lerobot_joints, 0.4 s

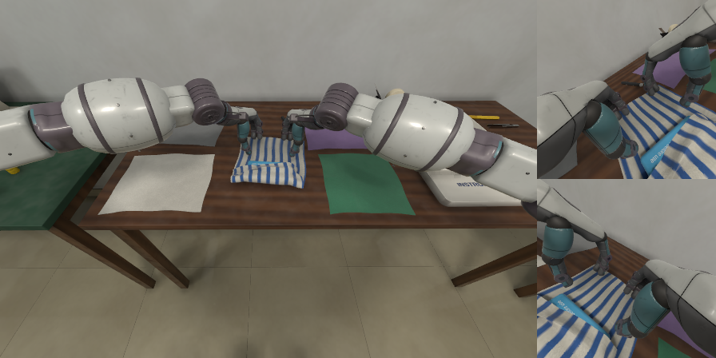R joints 100 45 -75 107 48 -59 59, 799 -72 866, 4 20 -98, 98 19 8, 60, tips 21 18 153, 30 98 155, 6 98 155. L joints 112 44 -90 103 57 -48 53, 808 56 865, 1 -20 -98, -94 33 -8, 60, tips 21 -18 153, 30 -98 155, 5 -98 154. Torso joints 375. Base. Head 0 49. Camera 233 0 1322, 66 0 -75, 0 -100 0
{"right_j1.pos": 99.9, "right_j2.pos": 44.5, "right_j3.pos": -75.3, "right_j4.pos": 106.5, "right_j5.pos": 47.7, "right_j6.pos": -59.4, "right_j7.pos": 58.7, "right_grip.pos": 50, "right_thumb_x.pos": 20.9, "right_thumb_y.pos": 17.7, "right_thumb_z.pos": 153.1, "right_index_x.pos": 30.0, "right_index_y.pos": 98.4, "right_index_z.pos": 154.6, "right_middle_x.pos": 5.8, "right_middle_y.pos": 97.9, "right_middle_z.pos": 154.8, "left_j1.pos": 111.8, "left_j2.pos": 43.9, "left_j3.pos": -90.2, "left_j4.pos": 102.7, "left_j5.pos": 57.0, "left_j6.pos": -48.0, "left_j7.pos": 53.3, "left_grip.pos": 50, "left_thumb_x.pos": 21.1, "left_thumb_y.pos": -17.7, "left_thumb_z.pos": 153.1, "left_index_x.pos": 30.1, "left_index_y.pos": -98.1, "left_index_z.pos": 154.7, "left_middle_x.pos": 5.3, "left_middle_y.pos": -97.7, "left_middle_z.pos": 154.0, "t1.pos": 375.2, "forward.pos": 0.0, "left.pos": 0.0, "turn_left.pos": 0.0, "pan.pos": 0.1, "tilt.pos": 48.6}

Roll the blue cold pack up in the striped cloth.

{"right_j1.pos": 101.8, "right_j2.pos": 43.8, "right_j3.pos": -75.7, "right_j4.pos": 104.0, "right_j5.pos": 51.9, "right_j6.pos": -60.2, "right_j7.pos": 56.8, "right_grip.pos": 51, "right_thumb_x.pos": 21.1, "right_thumb_y.pos": 18.1, "right_thumb_z.pos": 153.4, "right_index_x.pos": 30.0, "right_index_y.pos": 98.6, "right_index_z.pos": 154.6, "right_middle_x.pos": 5.8, "right_middle_y.pos": 98.0, "right_middle_z.pos": 154.8, "left_j1.pos": 112.8, "left_j2.pos": 43.1, "left_j3.pos": -89.9, "left_j4.pos": 100.1, "left_j5.pos": 61.8, "left_j6.pos": -48.8, "left_j7.pos": 50.0, "left_grip.pos": 50, "left_thumb_x.pos": 21.1, "left_thumb_y.pos": -18.2, "left_thumb_z.pos": 153.2, "left_index_x.pos": 30.0, "left_index_y.pos": -98.4, "left_index_z.pos": 154.7, "left_middle_x.pos": 5.3, "left_middle_y.pos": -97.8, "left_middle_z.pos": 154.0, "t1.pos": 376.3, "forward.pos": 0.0, "left.pos": -0.1, "turn_left.pos": 0.0, "pan.pos": 0.2, "tilt.pos": 48.6}
